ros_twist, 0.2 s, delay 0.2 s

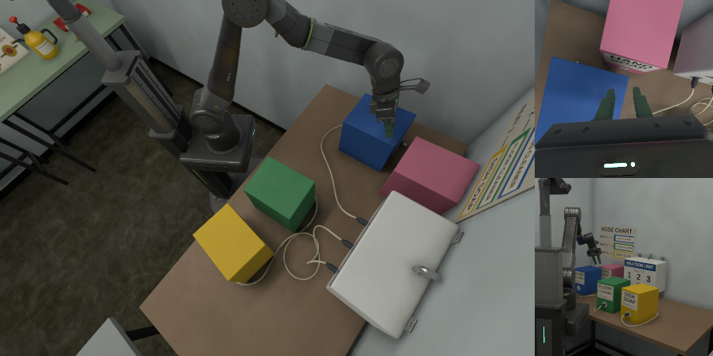R 682 -50 250, 30 -25 -92, -19 -96 20, 29. Base. Camera 486 -545 946, -21 39 -90, 97 15 -17

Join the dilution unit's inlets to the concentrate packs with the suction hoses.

twist: {linear: {x: 0.034, y: 0.109, z: 0.005}, angular: {x: 0.00, y: 0.00, z: 0.06}}
gripper: {position: 0.029}
cmd_vel: {linear: {x: 0.000, y: 0.000}, angular: {z: 0.00}}
